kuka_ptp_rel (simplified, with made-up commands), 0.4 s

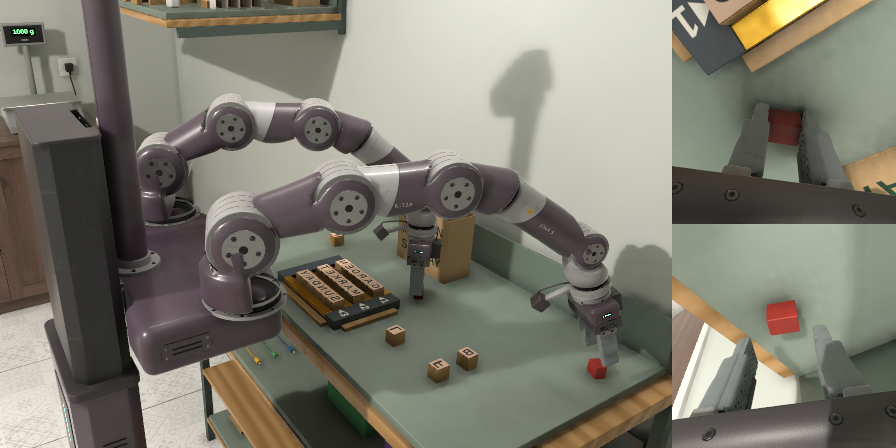R joints 22 70 3 49 -1 37 3, 648 -427 878, 30 -14 -94, 40 91 0, 52. L joints -25 59 21 50 0 50 -16, 540 -33 845, 0 0 -100, 65 76 0, 28. Torso joints 721. Base. Camera -261 -966 1526, 49 78 -40, 85 -53 2

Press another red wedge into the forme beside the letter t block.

R: PTP_REL {A1 0.01, A2 -0.17, A3 0.09, A4 0.20, A5 0.00, A6 -0.14, A7 -0.01}
L: PTP_REL {A1 0.11, A2 -5.52, A3 -0.22, A4 2.99, A5 -0.03, A6 2.80, A7 -2.71}
L: GRIP(18.6)
